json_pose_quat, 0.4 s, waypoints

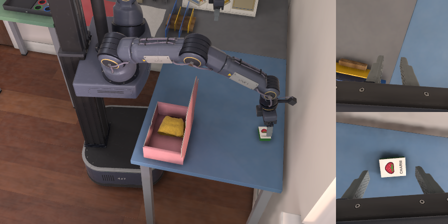R 677 -331 73, 17 0 -99, 4 -100 1, 85. L 480 247 172, 0 0 -100, 0 -100 0, 30. Base. Camera 314 -1235 1257, -3 63 -78, 100 5 0
{"right": {"position": [0.677, -0.331, 0.073], "rotation": [0.001, 0.996, 0.022, 0.086], "gripper": 0.085}, "left": {"position": [0.480, 0.247, 0.172], "rotation": [0.001, 1.000, 0.001, 0.001], "gripper": 0.030}, "base": [0.000, 0.000, 0.000]}

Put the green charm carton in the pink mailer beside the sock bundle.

{"right": {"position": [0.677, -0.332, 0.016]}}
